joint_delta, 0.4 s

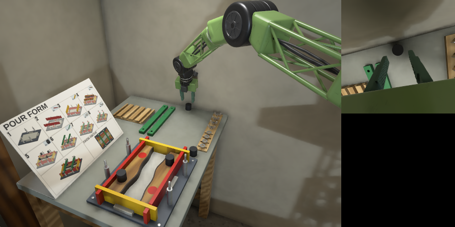R joints 16 75 52 -17 44 60, 1124 -348 66, 12 -24 -96, -90 -44 0, 50. Torso joints 862. Base. Camera 308 463 663, 66 -55 -51, -65 -76 0

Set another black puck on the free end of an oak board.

R503522478502499490495 B500500500
